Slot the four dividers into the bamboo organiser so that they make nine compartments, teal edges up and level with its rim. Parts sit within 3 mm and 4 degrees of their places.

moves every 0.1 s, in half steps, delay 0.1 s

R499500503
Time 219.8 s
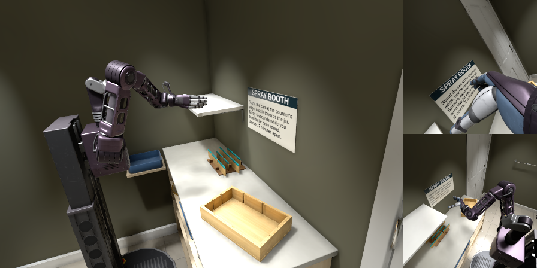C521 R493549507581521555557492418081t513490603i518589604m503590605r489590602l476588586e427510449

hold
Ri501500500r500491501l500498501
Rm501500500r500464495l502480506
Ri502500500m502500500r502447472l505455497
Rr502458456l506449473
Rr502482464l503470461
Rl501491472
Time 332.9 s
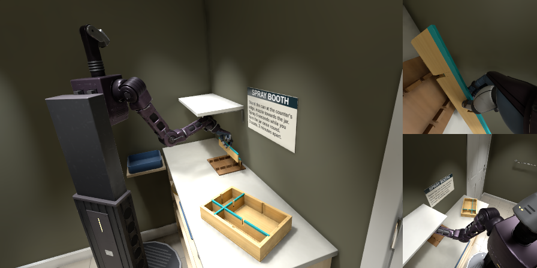C521 R526631549515590459594500534002t513533605i521546606m505546605r492536547l481535543e445599518

R503496394499490498500
R503498386501490497500
R504498384502490499500
R504498384500490500500
R505498386500490500500
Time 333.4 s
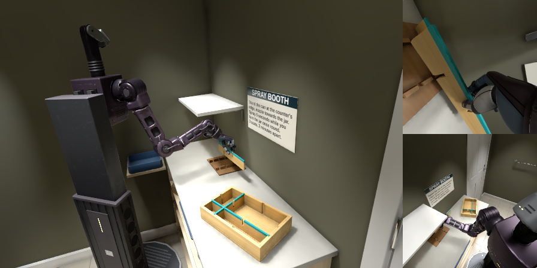C521 R527630522519590462590499543002t513533605i521546606m505546605r492536547l481535543e442604497

R505498386501490497500
R505498386501490497500
R504498384500492500500i497492496
R504498384500492500500
R505500386500490500500
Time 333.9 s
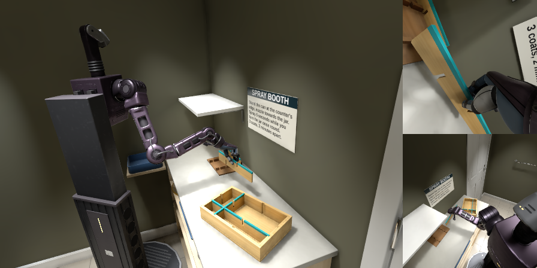C521 R529630492523591464586498550002t512533605i520546605m505546605r492536547l481535543e439601472

R505500386502490499500
R505498386502490499500
R503498386501490497500
R503498386499490498500
R503498386500490500500
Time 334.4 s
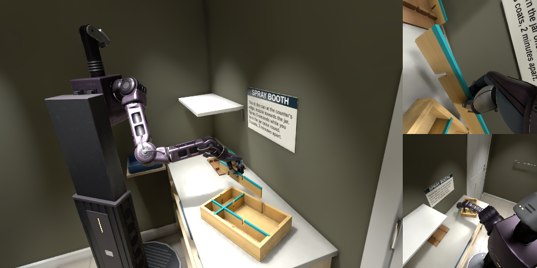C521 R531631461527591468581497558002t512533604i519547605m505546605r492536547l481535543e436591450

R505498388502490499500e510442443
R504498390502490499500e514448456
R504498396502492499500
R502498418500492500500
R502500447
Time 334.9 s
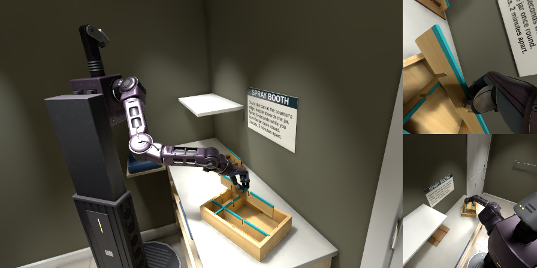C521 R532630433529591471576496565002t512533604i519547605m505546605r492536547l481535543e438577436

R501502475499496498500
R500504492
R497506499
hold
R497502503
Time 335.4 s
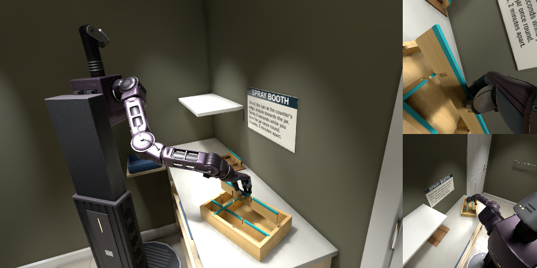C521 R533632427531591472574495567002t512533604i519547605m505546605r492536547l481535543e440575436

hold
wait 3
R499498504
R499500504
hold
hold
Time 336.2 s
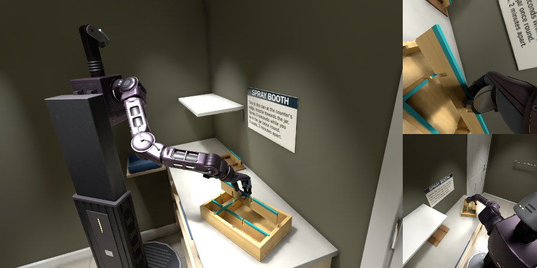C521 R533632427531591472574495567002t512533604i519547605m505546605r492536547l481535543e441575436

hold
R498502507494494500500
R496506508487488500500
R496510508
R497510505
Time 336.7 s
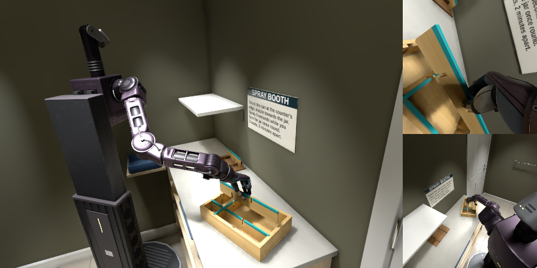C521 R532633427532589469571499570002t512533604i519547605m505546605r492536547l481535543e441576436

R499508503
R499504503
hold
hold
Rt501514494i500492497
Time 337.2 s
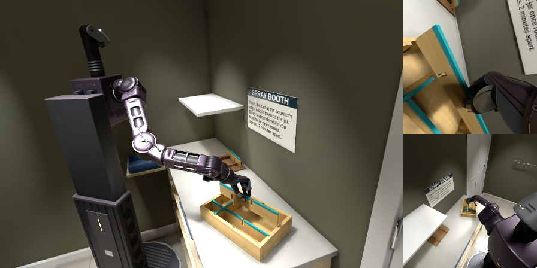C521 R532635427532589469571499571002t512533604i519547605m505546605r492536547l481535543e441576437

hold
hold
R499500503498498501500
R498504501
R499506503
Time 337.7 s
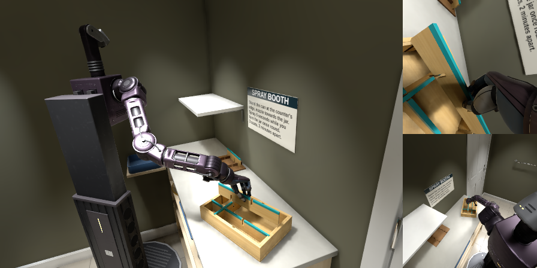C521 R532636427532589469570500571002t512532604i521546605m505546605r492536547l481535543e441576437

R499508503
R499508503
R497512503
R497518503500500500500
R499520503
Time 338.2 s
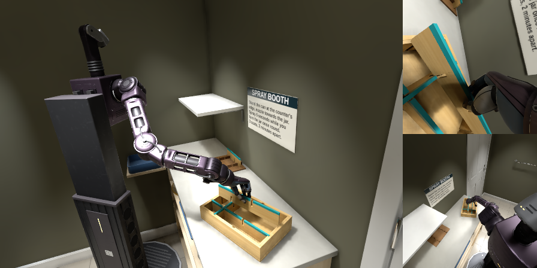C521 R532638427533589469570499571001t511532604i521546605m505546605r492536547l481535543e442577438

R501516502t505515495
hold
hold
R496504501
hold
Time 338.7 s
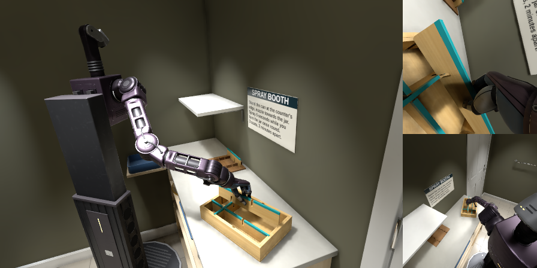C521 R533639427533589469570499571001t511532604i521546605m505546605r492536547l481535543e443578439

hold
R499498503
R499492503
R499490503
R496490501
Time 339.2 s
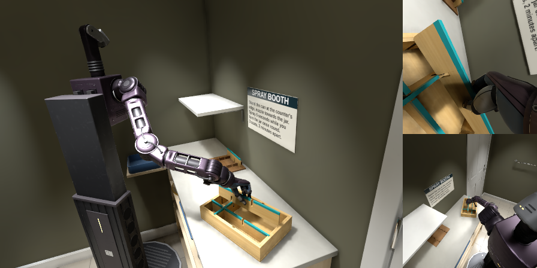C521 R533639427533589469570499571002t512532604i521546605m505546605r492536547l481535543e443578439

hold
Rt505515494i497492497
hold
hold
R499496504504506492500
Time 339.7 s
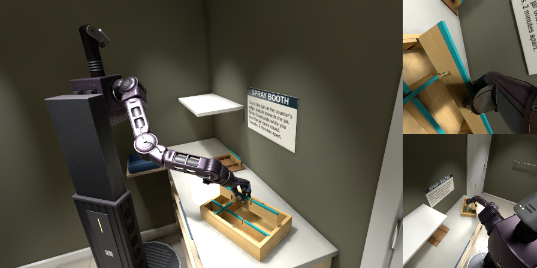C521 R532638427533589469570499571002t513533604i520547605m505546605r492536547l481535543e442578438

R497492505507510487500
R497496503505508490500
R497500503
hold
hold
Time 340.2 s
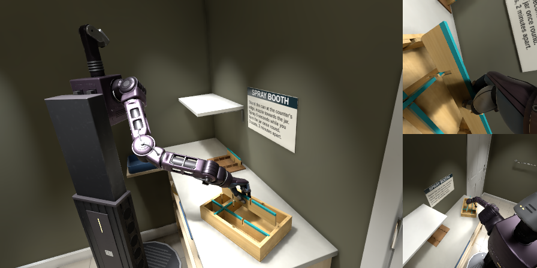C521 R532638427536588470573493568002t513533604i520547605m505546605r492536547l481535543e440580439

R499498503
hold
hold
R498494501499490504500
R500492500498482507500
R501494502498486507500
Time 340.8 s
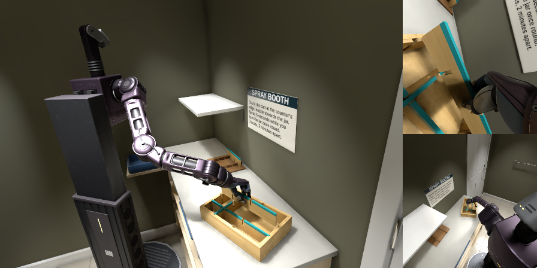C521 R532638427536589471570494571002t513533604i520547605m505546605r492536547l481535543e440579439

R501500502499494503500
hold
hold
hold
R497500503
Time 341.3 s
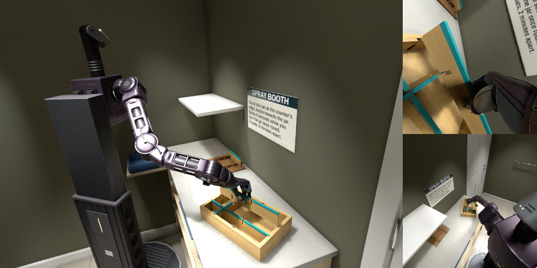C521 R533638427536589472567496574002t513533604i520547605m505546605r492536547l481535543e443578439

R499504503500498500500t502514495
R499506503
R499508504
R497510505
R497512503
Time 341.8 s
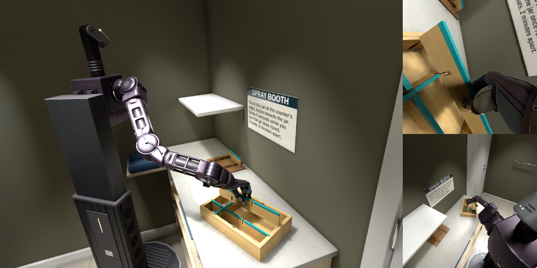C521 R533639427536589473566496575002t512532604i520546605m505546605r492536547l481535543e443579440

R497516503
R499520503
R499516503
hold
R496506501
